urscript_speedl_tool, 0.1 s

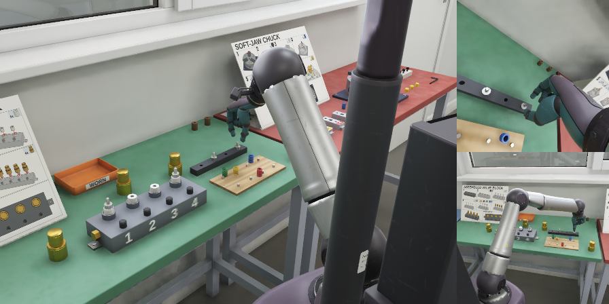R 41 581 1285, 0 100 0, -62 0 78, 16, tips 15 25 125, 15 68 126, 6 44 74, -10 40 66, -21 39 60. Base. Camera 644, 1 44 90, 100 -2 0

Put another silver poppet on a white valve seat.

speedl(in_tool([-0.001, -0.002, 0.024, 0.00, 0.00, 0.00]), a=5)
rq_move(211)
set_thumb([0.000, 0.000, 0.000])
set_index([0.000, 0.000, 0.000])
set_middle([0.000, 0.000, 0.000])
set_ring([0.000, 0.000, 0.000])
set_little([0.000, 0.000, 0.000])
set_base([0.000, 0.000, 0.00])
